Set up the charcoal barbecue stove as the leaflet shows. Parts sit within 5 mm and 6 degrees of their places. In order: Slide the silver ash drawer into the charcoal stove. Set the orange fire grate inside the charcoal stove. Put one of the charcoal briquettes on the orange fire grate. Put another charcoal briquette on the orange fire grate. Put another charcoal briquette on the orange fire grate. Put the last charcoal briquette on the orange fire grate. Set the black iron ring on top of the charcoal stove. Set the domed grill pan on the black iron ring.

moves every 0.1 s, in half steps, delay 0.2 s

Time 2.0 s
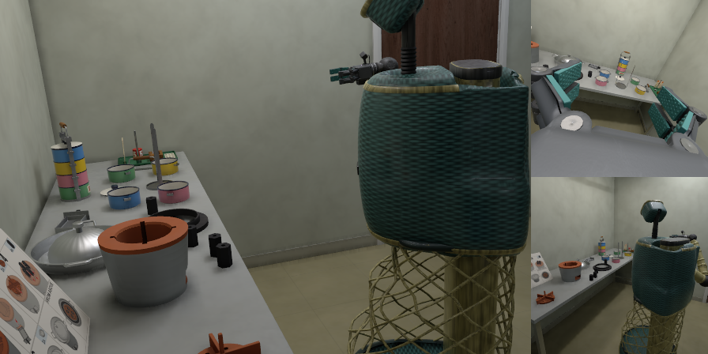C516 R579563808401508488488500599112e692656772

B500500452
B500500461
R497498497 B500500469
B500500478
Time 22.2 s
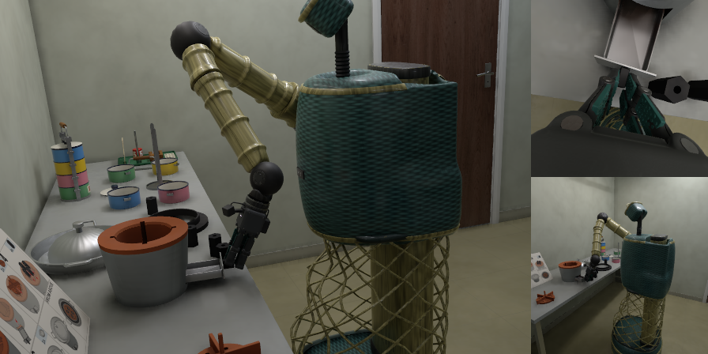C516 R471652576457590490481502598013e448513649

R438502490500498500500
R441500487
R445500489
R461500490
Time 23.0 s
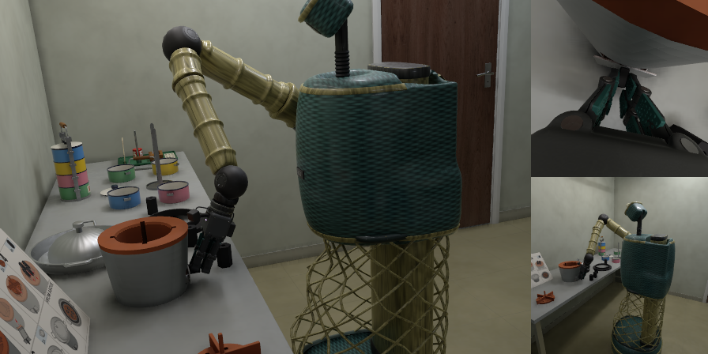C516 R450653574458590488475501597013e441516659

R500500497
hold
hold
hold
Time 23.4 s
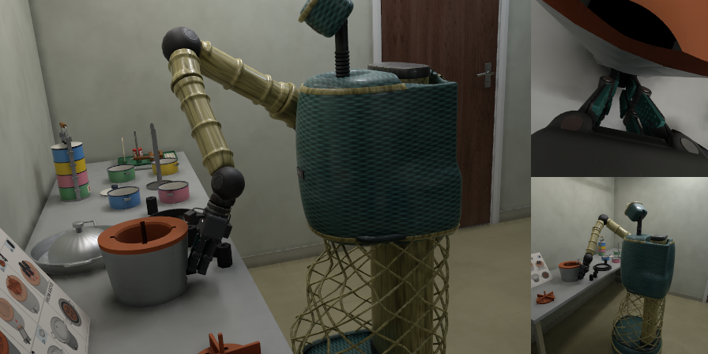C516 R448654573458590488475501597013e441516659

hold
R500500500
R500502500
hold
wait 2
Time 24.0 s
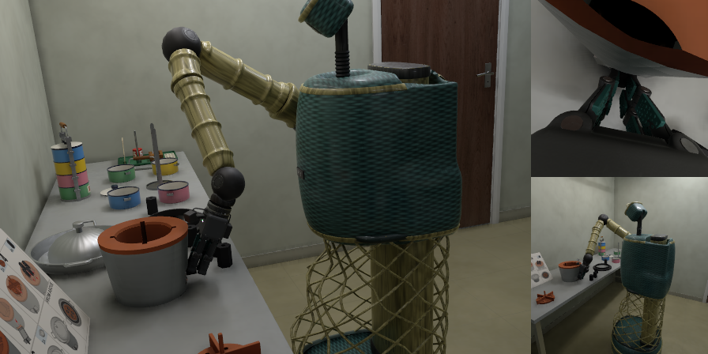C516 R448654573457590488475501597013e441516659

R500500500500500497517
hold
hold
hold
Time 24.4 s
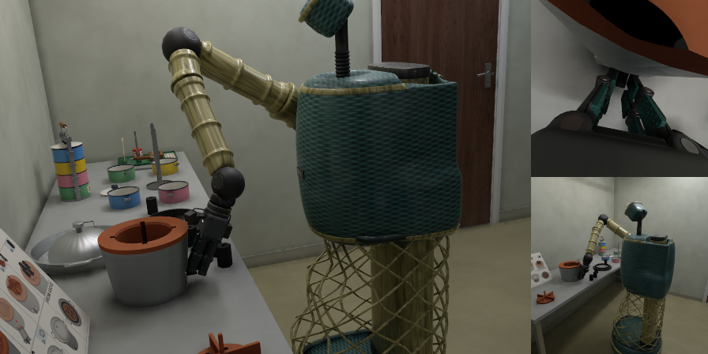C516 R448654573458590488475501597031e440516659

hold
hold
R511494503
R524486508
R541474511
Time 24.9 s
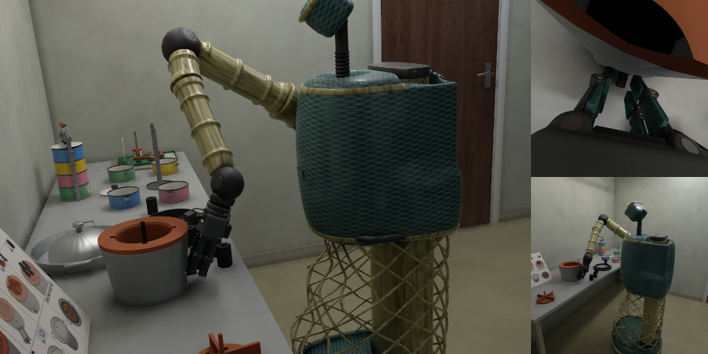C516 R449653573459590488475501597030e441516659

R551464513
R549448511
R541432505500498500515e533450521
R529424487500488503500e532452522
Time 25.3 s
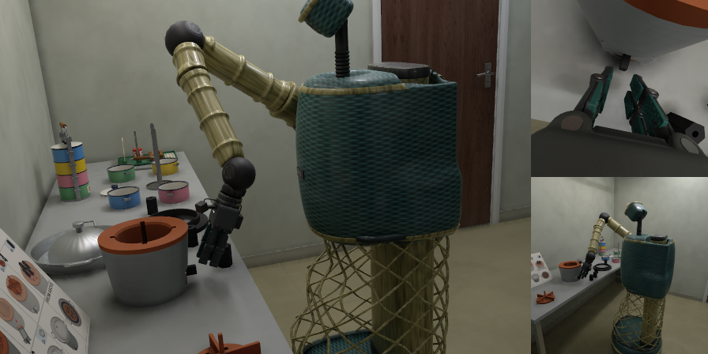C516 R457647575458590488475501597030e443512660

R518424464500478506500
R508438445498470507500
R504452438497466508500
R503462434496464510500
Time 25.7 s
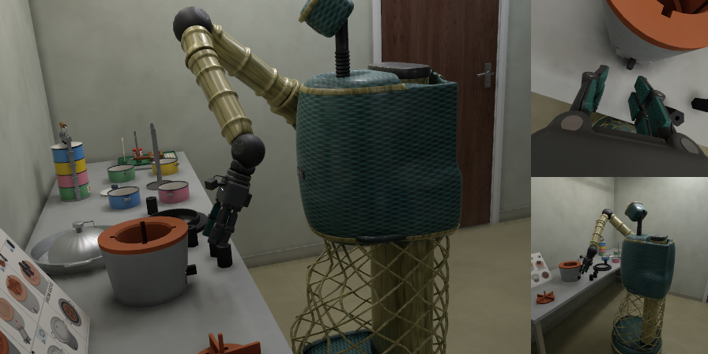C516 R463631571457589483464501593045e450503664

R502466432494464508500
R503470431494464508500
R503472431493464507500
R503478431493464507500
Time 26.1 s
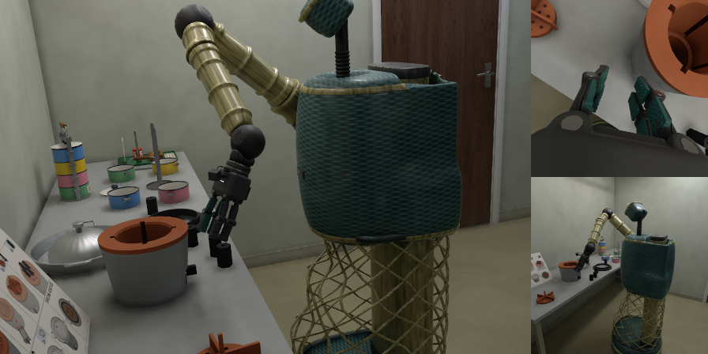C516 R463623555459585467438501579045e451501663

R502480429493464507500
R503484428493464507500
R505486427491464505500
R505492427490464504500
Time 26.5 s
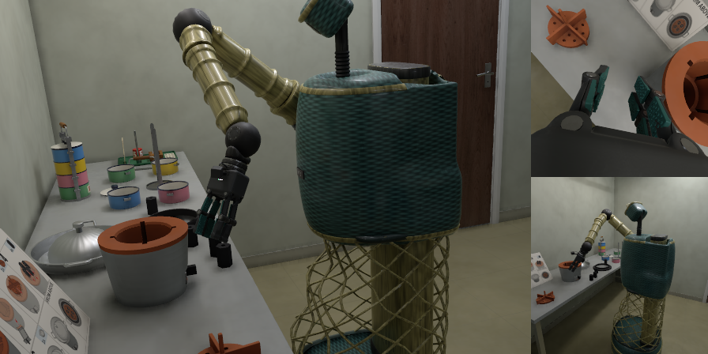C516 R464619541464582455422500562045e450504661

R503494425490464504500e486528480
R503498425490464504500
R505500424490464504500
R503504425489464503500
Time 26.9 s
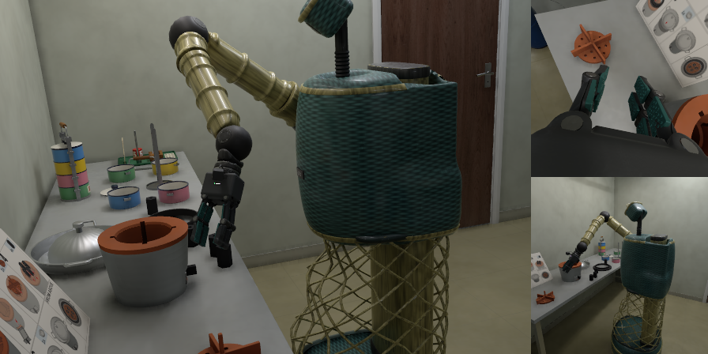C516 R465617525475578442408500539045e447509657

R503508428489464503500
R505512432490464501500
R505516435490464501500
R504522438489466500500
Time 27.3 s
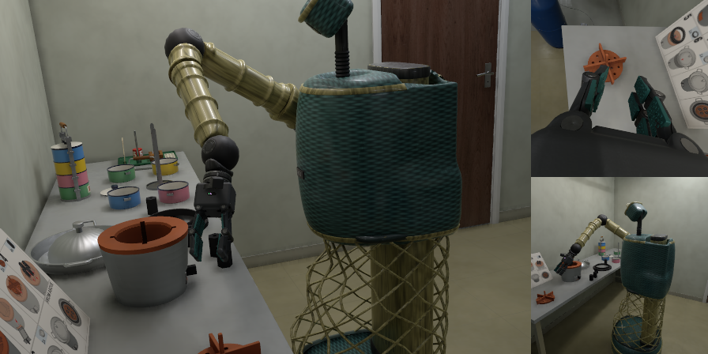C516 R466618508493572431401500510045e443519650

R503528445489468500500
R503534451490468498500
R503538453490468498500e444632490
R501538458492470497500e449640493
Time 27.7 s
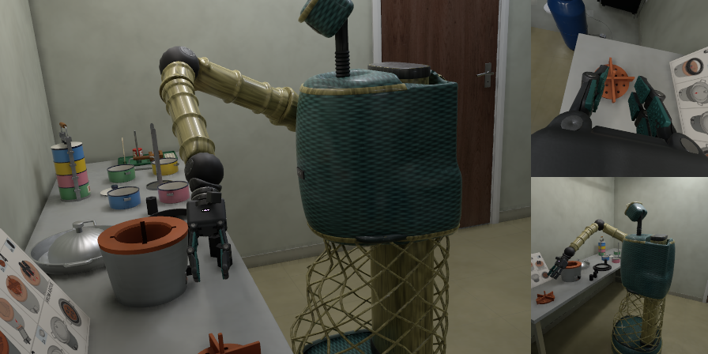C516 R467623497508568427401500488045e439530645

R502536465493474498500
R502530476494480500500
R500522486494486500500e480590502
R499514493496492498500e486568505
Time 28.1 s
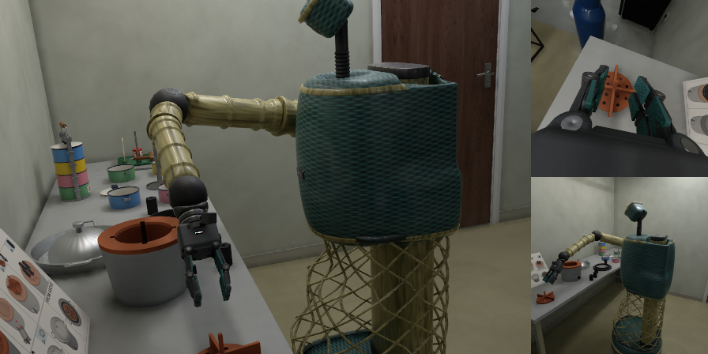C516 R468631488525564427405500468045e429558643

R500512494499494499500
R502508493499494499500
hold
hold
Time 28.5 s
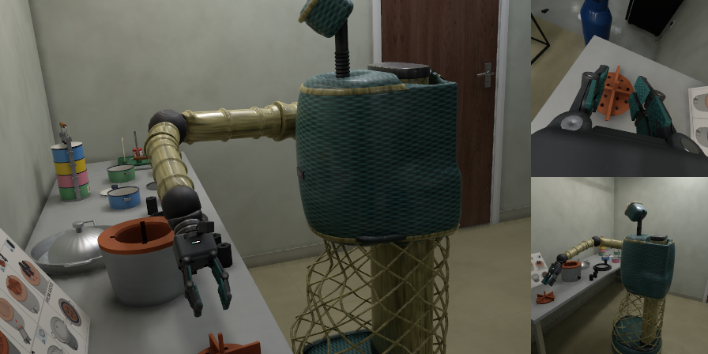C516 R468634486530562428408500462045e426574643

hold
hold
R501502499
R503510492
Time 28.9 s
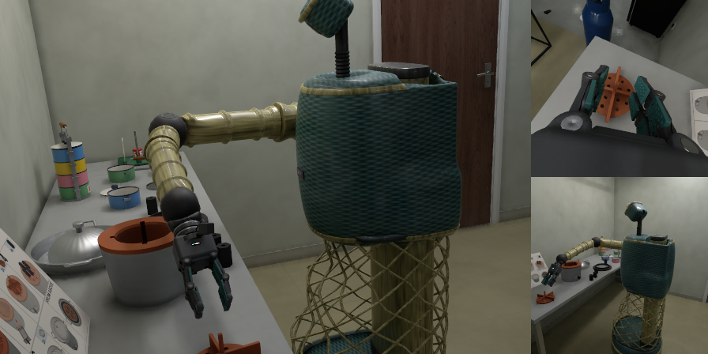C516 R468634486531562428408501461045e426577643

R508520482
R513534471
R518542464
R514542465
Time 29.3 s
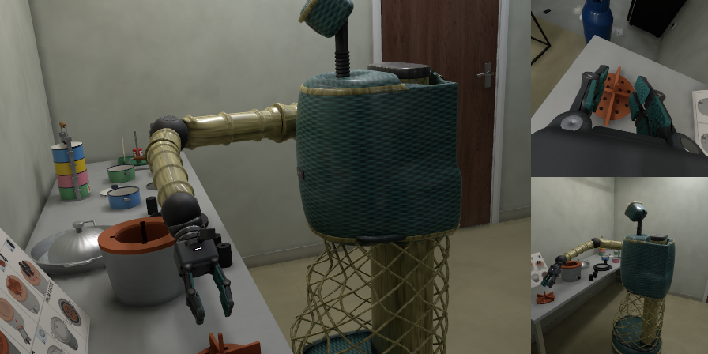C516 R470638482531562428408501461045e428580639

R511536473
R506524483
R506514489499500501500
R504504493
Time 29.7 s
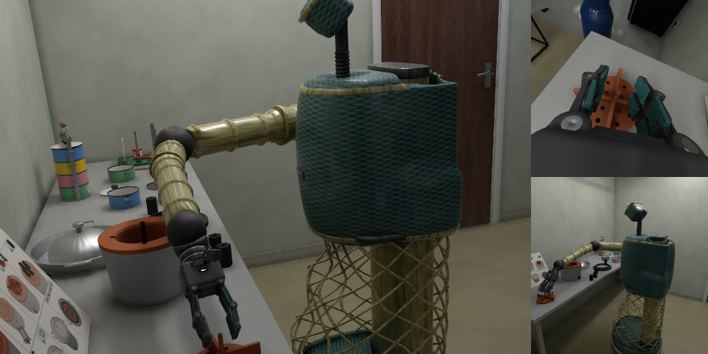C516 R472646477531562428408501461045e431585634

hold
hold
hold
R500500500500500500460
R500500500500500500460
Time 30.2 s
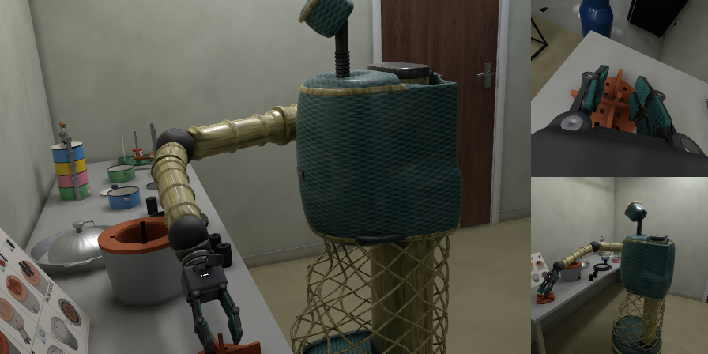C516 R473647475531562428408500461045e432587633

R500500500500500500460
R500500500500500500478
hold
hold
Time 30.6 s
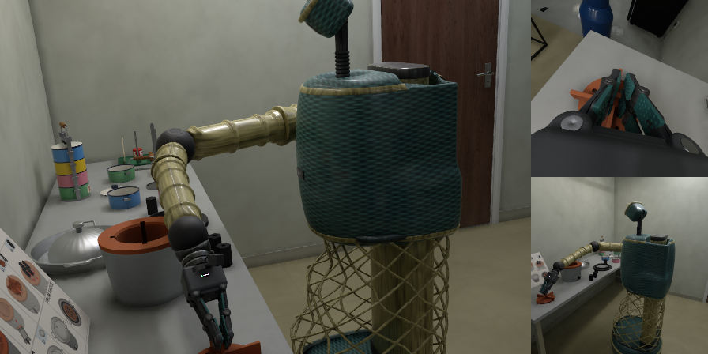C516 R473647475531562428408500461008e432587633

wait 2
R500484500
R497470503500502500500
R487450507500506500500
R474440513500512500500e494428517
R449434521500522500500
